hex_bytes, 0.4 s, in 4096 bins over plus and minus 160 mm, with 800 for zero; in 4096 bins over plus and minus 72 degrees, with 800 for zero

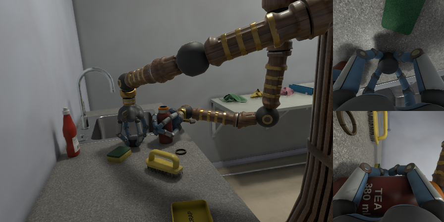R -68 363 1044, -53 0 -85, -60 -71 37, 4, tips 0 -12 169, 13 -2 169, 0 12 169, -13 -1 170. L -188 428 1080, 0 100 0, -81 0 -59, 50, tips 0 33 178, 34 0 178, 0 -36 178, -35 0 178. Camera 453, -2 26 96, 100 7 0

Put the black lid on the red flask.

800800800800800800FFF8008008008008008008008008008008008008027F9624800800800D23800800800800800800800800800800800800
